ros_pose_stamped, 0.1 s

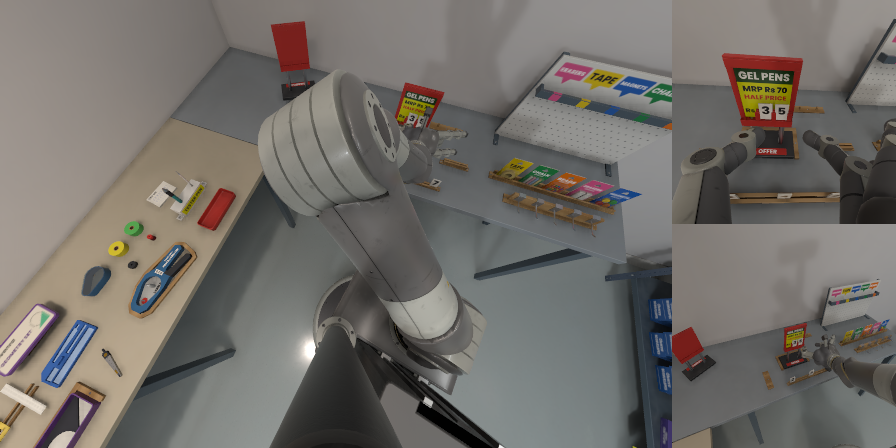R 611 219 233, 89 9 -45, 12 -99 2, 50, tips 0 -38 176, 30 125 157, 0 36 178, -30 123 159. Base. Camera -12 185 816, 31 18 -93, 50 -87 0
pose: {position: {x: 0.6112, y: 0.2188, z: 0.2332}, orientation: {x: -0.850, y: -0.056, z: -0.523, w: 0.021}}
gripper: {position: 0.0505}
thumb: {thumb_x: 0.0000, thumb_y: -0.0378, thumb_z: 0.1765}
index: {index_x: 0.0303, index_y: 0.1247, index_z: 0.1569}
middle: {middle_x: 0.0000, middle_y: 0.0360, middle_z: 0.1777}
ring: {ring_x: -0.0303, ring_y: 0.1229, ring_z: 0.1587}
base: {forward: 0.0000, left: 0.0000, turn_left: 0.000}

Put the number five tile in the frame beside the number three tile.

pose: {position: {x: 0.6094, y: 0.2186, z: 0.2332}, orientation: {x: -0.850, y: -0.056, z: -0.524, w: 0.020}}
gripper: {position: 0.0510}
thumb: {thumb_x: 0.0000, thumb_y: -0.0379, thumb_z: 0.1764}
index: {index_x: 0.0303, index_y: 0.1243, index_z: 0.1578}
middle: {middle_x: 0.0000, middle_y: 0.0361, middle_z: 0.1777}
ring: {ring_x: -0.0303, ring_y: 0.1253, ring_z: 0.1563}
base: {forward: 0.0001, left: 0.0000, turn_left: 0.000}
